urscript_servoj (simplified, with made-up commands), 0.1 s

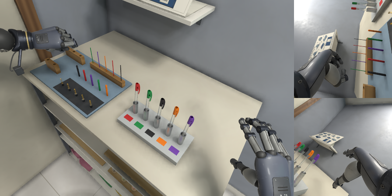R joints 11 61 -39 94 26 38 30, 542 -254 181, 67 61 -42, 32 28 91, 96, tips 15 -12 123, 21 106 124, 4 106 125, -13 107 122, -28 104 102. L joints -12 72 -13 99 20 13 1, 546 417 156, 81 11 -58, -42 79 -44, 8, tips 17 -31 106, 18 -64 108, 6 -44 74, -10 -40 66, -22 -39 60. Torso joints 816. Base. Camera 214 -183 553, 58 38 -72, 61 -79 8
right: servoj([0.1963, 1.0669, -0.6855, 1.6356, 0.4598, 0.6632, 0.5213])
right: rq_move(0)
right: set_thumb([0.015, -0.012, 0.123])
right: set_index([0.021, 0.106, 0.124])
right: set_middle([0.004, 0.106, 0.125])
right: set_ring([-0.013, 0.107, 0.122])
right: set_little([-0.028, 0.104, 0.102])
left: servoj([-0.2069, 1.2639, -0.2210, 1.7355, 0.3419, 0.2291, 0.0185])
left: rq_move(233)
left: set_thumb([0.017, -0.031, 0.106])
left: set_index([0.018, -0.064, 0.108])
left: set_middle([0.006, -0.044, 0.074])
left: set_ring([-0.010, -0.040, 0.066])
left: set_little([-0.022, -0.039, 0.060])
set_torso([0.816])
set_base([0.000, 0.000, 0.0000])

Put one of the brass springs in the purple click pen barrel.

right: servoj([0.1965, 1.0659, -0.6864, 1.6340, 0.4589, 0.6633, 0.5209])
left: servoj([-0.3674, 1.3086, -0.1062, 1.7240, 0.2405, 0.3609, -0.0584])
left: set_index([0.017, -0.064, 0.108])
left: set_middle([0.006, -0.044, 0.075])
left: set_little([-0.021, -0.039, 0.061])
set_base([0.000, 0.000, 0.0001])
